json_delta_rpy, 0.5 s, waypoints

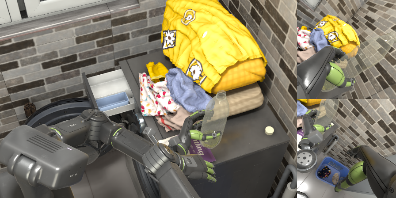R 426 6 264, 0 0 -100, 100 0 0, 96, tips 15 -12 123, 21 106 124, 4 106 125, -13 107 122, -28 104 102. L 614 181 203, 98 -18 -5, -18 -98 -6, 64, tips 15 -10 124, 21 -88 125, 4 -88 125, -13 -89 121, -27 -89 109. Camera 35 -578 1483, 26 57 -78, 91 -41 0

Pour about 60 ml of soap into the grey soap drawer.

{"right": {"position": {"x": 0.3, "y": -0.7, "z": -0.5}, "rotation": {"roll": 0.0, "pitch": -0.1, "yaw": 0.0}}, "left": {"position": {"x": -120.8, "y": 32.9, "z": -7.3}, "rotation": {"roll": 5.7, "pitch": 3.1, "yaw": 0.2}, "grip": 0.52, "thumb": {"thumb_x": 0.5, "thumb_y": -16.7, "thumb_z": -1.1}, "index": {"index_x": 0.0, "index_y": 9.8, "index_z": 0.0}, "middle": {"middle_x": 0.2, "middle_y": 5.7, "middle_z": -0.6}, "ring": {"ring_x": 0.2, "ring_y": 3.3, "ring_z": 0.0}, "little": {"little_x": -0.2, "little_y": -1.1, "little_z": 0.0}}}
